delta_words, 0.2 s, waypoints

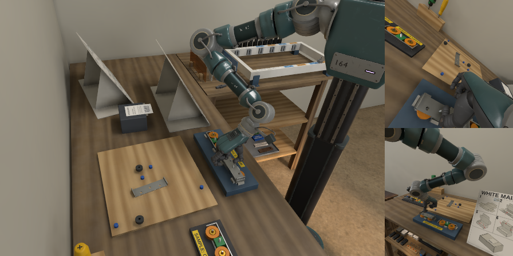R 149 686 701, 0 100 0, -96 0 -28, 26, tips 16 18 107, 17 75 108, 6 43 74, -10 41 66, -21 39 59. Base. Camera 754, 3 60 80, 100 -4 0

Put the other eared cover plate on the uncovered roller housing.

R left 58 up 1 near 14 cw 12 close 1t500500500i500500500m500500500r500500500l500500501 B500500500
